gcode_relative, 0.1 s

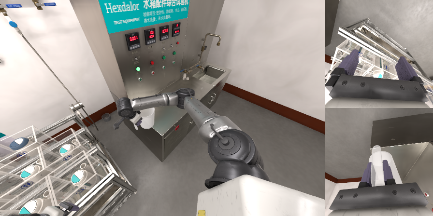R 461 -405 1086, -9 -23 -97, 93 -36 0, 22. L 513 82 1072, 0 0 -100, 0 100 0, 94. Base. Head -72 47. Camera 185 -76 1641, 22 -65 -73, -95 -32 0

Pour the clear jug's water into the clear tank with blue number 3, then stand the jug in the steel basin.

T1 G91 G1 X0.0 Y0.0 Z0.0 A0.0 B0.0 C0.0 S0.2
M100 (base) -9.5 -22.2 0.0
